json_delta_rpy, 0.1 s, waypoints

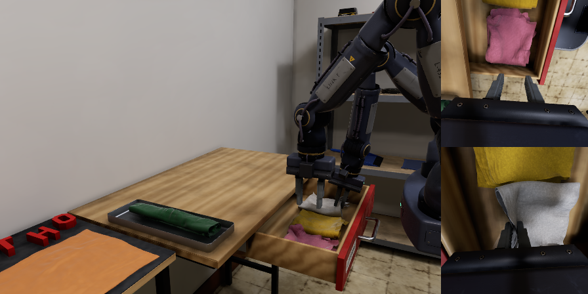R 379 -127 724, 20 0 -98, 98 2 20, 10. L 379 249 876, 0 0 -100, -100 -2 0, 40. Base. Camera 147 1035 1219, 52 -82 -24, -85 -53 -3

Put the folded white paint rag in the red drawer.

{"right": {"position": {"x": -10.2, "y": -0.7, "z": -2.3}, "rotation": {"roll": -0.2, "pitch": 5.1, "yaw": 0.0}, "grip": 0.07}, "left": {"position": {"x": -0.1, "y": 0.1, "z": 0.2}, "rotation": {"roll": 0.1, "pitch": -0.6, "yaw": -0.6}}, "base": {"forward": -1.0, "left": -0.5, "turn_left": 0.0}}
